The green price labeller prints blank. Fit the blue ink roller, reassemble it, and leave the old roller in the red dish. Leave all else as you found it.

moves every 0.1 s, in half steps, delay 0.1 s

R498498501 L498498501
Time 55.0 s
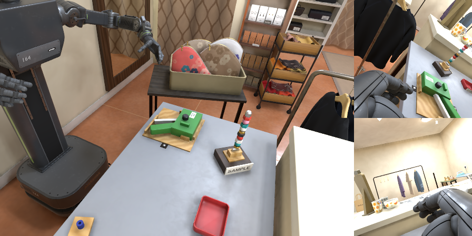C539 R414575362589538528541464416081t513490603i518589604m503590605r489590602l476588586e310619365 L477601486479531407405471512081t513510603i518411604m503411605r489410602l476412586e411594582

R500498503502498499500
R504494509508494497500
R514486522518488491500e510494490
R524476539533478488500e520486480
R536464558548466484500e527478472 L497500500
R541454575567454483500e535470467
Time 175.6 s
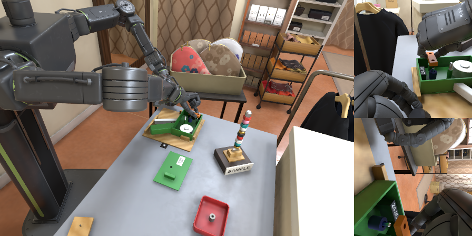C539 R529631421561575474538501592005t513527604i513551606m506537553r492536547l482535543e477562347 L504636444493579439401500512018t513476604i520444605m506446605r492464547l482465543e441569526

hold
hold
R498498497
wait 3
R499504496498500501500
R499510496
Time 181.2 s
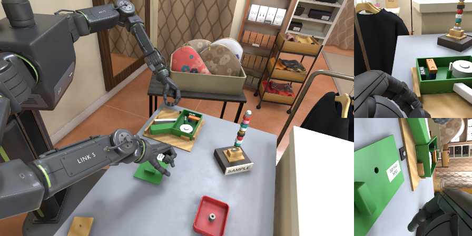C539 R505634353561575475538500593012t513522605i513557605m505536562r492533555l482533550e429572287 L504636444493579439401500512018t513476604i520444605m506446605r492464547l482465543e441569526

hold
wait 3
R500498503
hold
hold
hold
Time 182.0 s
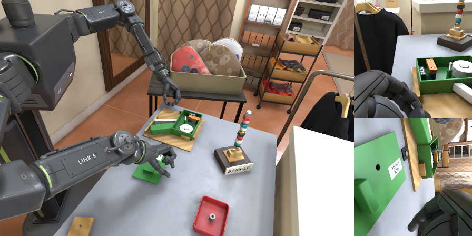C539 R505635353561575475537500593012t513522605i513557605m505536562r492533555l482533550e429572287 L504636444493579439401500512018t513476604i520444605m506446605r492464547l482465543e441569526

hold
R484500505500498500500
R469500508
R448502511500496500500
R435502513500494500500
R426502515500492500500
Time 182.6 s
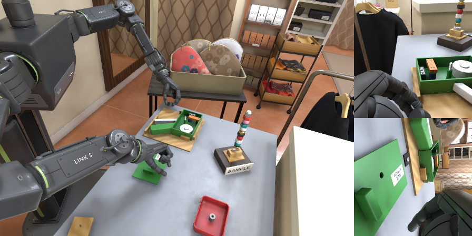C539 R501635354561575476536500593012t513522605i513557605m505536562r492533555l482533550e427573287 L504636444493579439401500512018t513476604i520444605m506446605r492464547l482465543e441569526

R429504515500492500500
R444514512500494500500
R462522509
R479528506
R490528503500498500500
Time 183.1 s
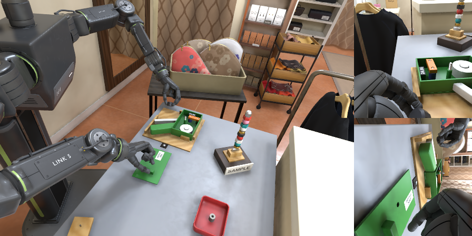C539 R489637357562575479532500595012t513522605i513557605m505536562r492533555l482533550e420575284 L503636444493579439401500512018t513476604i520444605m506446605r492464547l482465543e441569526

R496522501
hold
hold
hold
R498498501
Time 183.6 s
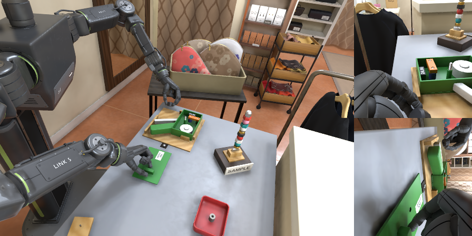C539 R488641357562575479531500595012t513522605i513557605m505536562r492533555l482533550e421576285 L504636444493579439401500512018t513476604i520444605m506446605r492464547l482465543e441569526

hold
Rt500507500i500497501
hold
Rt500507499i500496500
Rt500506500i500494500
Rt500505500i500494500
Rt500503500i500496500
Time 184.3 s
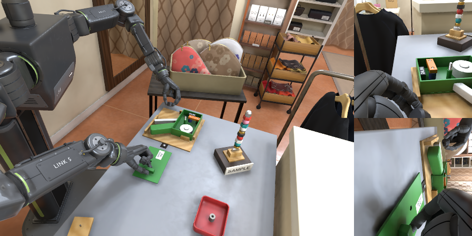C539 R488641357563575479531500595002t513530605i513552606m505536562r492533555l482533550e421576285 L504636444493579439401500512018t513476604i520444605m506446605r492464547l482465543e441569526

Rt501505498i501495498
Rt501509496i502491496m500500498r500501498l500500498
Rt501513495i502488495m500500497r500500497l501500498
hold
R497492500m500500497r500500498l501500498
R499482498r500500498
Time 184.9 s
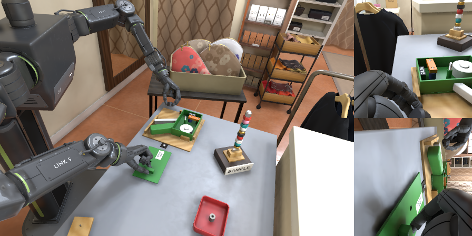C539 R488641357562575479531500595000t513531604i513551605m505536560r492534553l483533548e421576285 L504636444493579439401500512018t513476604i520444605m506446605r492464547l482465543e441569526

R500472500m500500497r500500498l500500498
R498468501
R497472502t502512496m500500497r499500498l500500498
hold
hold
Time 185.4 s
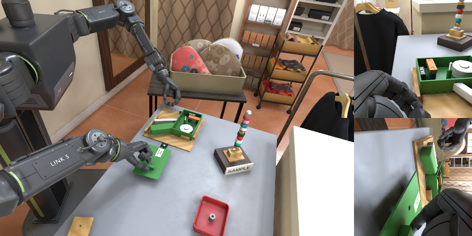C539 R488637357563575479531500595000t512531604i513551605m506537556r492534550l482533546e419575284 L504636444493579439401500512018t513476604i520444605m506446605r492464547l482465543e441569526

Rm500501498r500501498l500501499
hold
hold
R497482500
R500464500r500501499l500501499
R505446506
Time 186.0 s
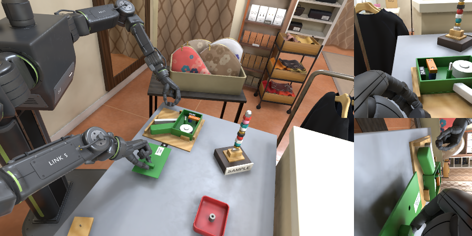C539 R488634357563575479531500595001t512531604i513551605m506538553r492534548l482534544e418575284 L504636444493579439401500512018t513476604i520444605m506446605r492464547l482465543e441569526

R505456506
hold
hold
R498496501
hold
